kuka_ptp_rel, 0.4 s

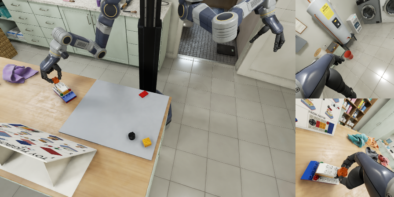R joints 81 28 -45 113 7 -96 24, 372 -500 89, 1 -1 -100, 58 -82 1, 24, tips 15 28 124, 23 67 125, 7 67 125, -10 42 56, -22 42 51. L joints 22 99 73 106 -67 -95 -73, 242 589 261, 0 0 -100, -62 -78 -1, 96, tips 15 12 123, 21 -106 124, 4 -106 125, -13 -107 122, -28 -104 102. Torso joints 589. Base. Camera 1008 10 702, -65 0 -76, -3 100 2

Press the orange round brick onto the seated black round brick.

R: PTP_REL {A1 0.42, A2 -1.92, A3 -0.52, A4 -0.60, A5 -1.24, A6 2.05, A7 -0.55}
R: GRIP(9.5)
